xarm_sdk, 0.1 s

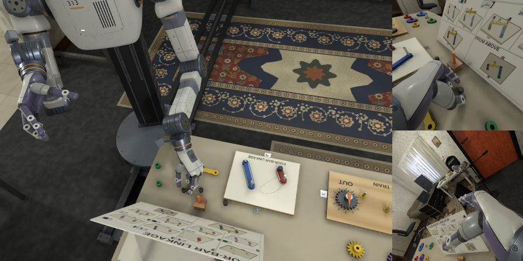R 553 -35 431, 55 81 -21, 82 -57 -7, 96, tips 15 -12 123, 21 106 124, 4 106 125, -13 107 122, -28 104 102. L 599 215 22, 41 -38 -83, -67 -74 0, 16, tips 15 -25 124, 16 -69 126, 7 -44 74, -10 -40 66, -21 -39 60. Base. Camera 1022 315 949, -58 -3 -82, 9 99 -10
right.set_servo_cartesian([553.3, -35.0, 431.2, -162.3, -77.1, 37.9])
right.set_gripper_position(850)
right.move_thumb(14.9, -12.0, 123.1)
right.move_index(21.1, 105.6, 124.2)
right.move_middle(3.9, 106.3, 125.3)
right.move_ring(-12.5, 106.7, 121.6)
right.move_little(-28.2, 104.4, 102.2)
left.set_servo_cartesian([599.0, 215.4, 22.1, -180.0, -33.8, -42.4])
left.set_gripper_position(146)
left.move_thumb(14.9, -24.9, 123.9)
left.move_index(15.5, -68.9, 125.5)
left.move_middle(6.6, -43.9, 74.0)
left.move_ring(-9.9, -40.1, 66.0)
left.move_little(-21.3, -38.6, 59.6)
base.move(0.0, 0.0, 0.0)

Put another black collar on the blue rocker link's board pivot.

right.set_servo_cartesian([553.1, -35.1, 431.3, -162.3, -77.1, 37.9])
left.set_servo_cartesian([599.0, 215.0, 15.3, -179.9, -33.8, -42.4])
left.set_gripper_position(149)
left.move_thumb(15.0, -25.0, 124.0)
left.move_index(15.2, -69.0, 125.3)
left.move_middle(6.6, -43.9, 74.1)
left.move_ring(-10.0, -40.0, 65.3)
left.move_little(-21.1, -38.5, 59.0)
